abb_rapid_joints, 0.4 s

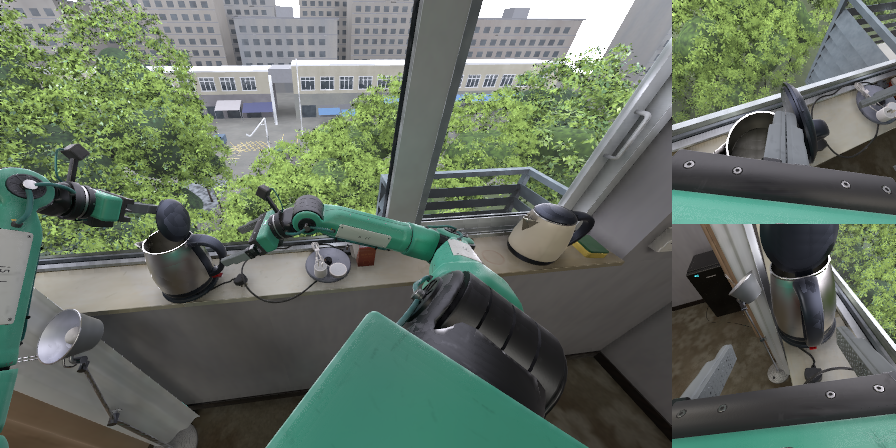R joints 19 61 -17 125 -113 44 3, 583 -263 206, 70 57 -43, 63 -78 -2, 110. L joints 68 -8 -32 61 -120 78 -31, 749 -167 294, 21 -76 -62, -97 -26 0, 0. Torso joints 712. Camera 110 -71 616, 49 -62 -61, -78 -62 0
T_ROB_R: MoveAbsJ [19.0,60.7,-17.5,124.8,-113.2,43.9,3.1], vmax, fine, tool0;
T_ROB_R: g_MoveTo 110.0;
T_ROB_L: MoveAbsJ [68.0,-7.9,-31.7,61.4,-119.8,78.2,-30.9], vmax, fine, tool0;
T_ROB_L: g_MoveTo 0.0;
Set_torso [712.3];

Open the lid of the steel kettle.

T_ROB_R: MoveAbsJ [19.0,60.7,-17.5,124.9,-113.2,43.9,3.2], vmax, fine, tool0;
T_ROB_L: MoveAbsJ [66.3,-1.5,-29.8,71.6,-116.9,84.2,-27.7], vmax, fine, tool0;
T_ROB_L: g_MoveTo 53.0;
